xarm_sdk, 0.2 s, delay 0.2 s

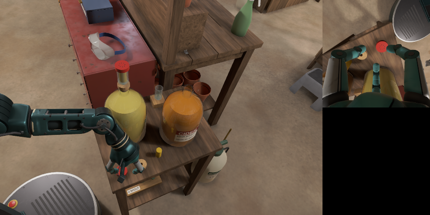R 368 -252 799, -1 0 -100, -24 97 0, 58, tips 0 -37 153, 32 19 153, -32 19 153. Base. Camera 190 -519 1559, 48 38 -79, 70 -71 8
arm.set_servo_cartesian([368.5, -252.2, 798.9, 179.8, -0.4, -165.9])
arm.set_gripper_position(332)
arm.move_thumb(0.0, -37.4, 152.7)
arm.move_index(32.1, 18.5, 152.7)
arm.move_middle(-32.1, 18.5, 152.7)
base.move(0.0, 0.0, 0.0)

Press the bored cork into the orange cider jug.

arm.set_servo_cartesian([420.9, -267.8, 799.1, 180.0, 0.0, -162.2])
arm.set_gripper_position(334)
arm.move_index(32.2, 19.1, 152.7)
arm.move_middle(-32.2, 19.1, 152.7)
